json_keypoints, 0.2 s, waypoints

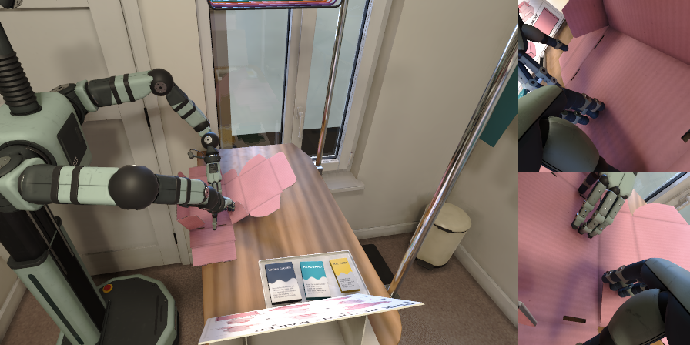R 520 -64 900, 1 -1 -100, 52 85 0, 81, tips 13 -10 103, 19 87 105, 3 90 105, -10 90 102. L 505 112 873, 2 -2 -100, -1 100 -3, 81, tips 13 7 103, 17 -88 105, 4 -89 106, -11 -90 102. Base. Camera 491 -814 1661, 17 78 -60, 98 -20 1
{"right": {"points": [518.7, -63.1, 1020.1, 493.3, -106.8, 900.2, 545.8, -21.0, 900.0], "thumb": [12.6, -10.3, 103.3], "index": [18.6, 87.4, 104.9], "middle": [3.4, 89.7, 105.4], "ring": [-10.4, 89.7, 102.1]}, "left": {"points": [502.6, 114.9, 993.4, 504.4, 162.2, 872.2, 505.1, 61.6, 874.7], "thumb": [12.9, 7.3, 103.1], "index": [17.5, -87.9, 104.6], "middle": [4.2, -88.6, 105.5], "ring": [-10.6, -90.1, 102.1]}, "base": [0.0, 0.0, 0.000]}

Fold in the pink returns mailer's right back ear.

{"right": {"points": [517.3, -81.8, 1057.4, 492.0, -128.3, 938.5, 542.2, -41.1, 936.4], "thumb": [12.5, -10.5, 103.6], "index": [17.7, 89.1, 104.6], "middle": [3.4, 90.0, 105.4], "ring": [-10.5, 90.3, 102.0]}, "left": {"points": [503.3, 114.6, 984.7, 503.6, 164.3, 864.6, 505.7, 64.7, 864.7], "thumb": [14.7, 6.4, 103.5], "index": [17.6, -89.3, 104.5], "middle": [0.2, -84.0, 107.3]}, "base": [0.1, 0.0, 0.000]}
